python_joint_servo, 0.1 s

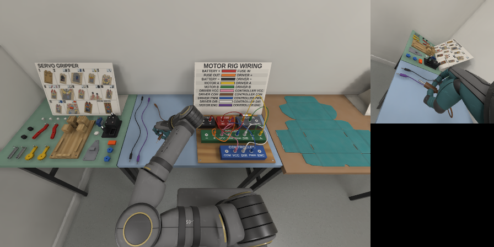R joints -102 82 -102 129 -61 -96 98, 364 259 158, -4 13 -99, 51 85 9, 0, tips 16 33 89, 15 51 91, 5 38 52. Torso joints 555. Base. Head 0 52. Camera 14 160 700, 62 0 -79, 0 -100 0
arm.servo_j([-1.772, 1.427, -1.786, 2.255, -1.070, -1.681, 1.704])
arm.gripper.move(0.000)
arm.move_thumb(0.016, 0.033, 0.089)
arm.move_index(0.015, 0.051, 0.091)
arm.move_middle(0.005, 0.038, 0.052)
torso.move(0.555)
base.move(0.000, 0.000, 0.000)
head.move(-0.001, 0.907)

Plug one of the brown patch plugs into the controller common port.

arm.servo_j([-1.901, 1.584, -1.894, 2.391, -1.069, -1.413, 1.866])
arm.move_thumb(0.019, 0.050, 0.079)
arm.move_index(0.019, 0.035, 0.081)
torso.move(0.557)
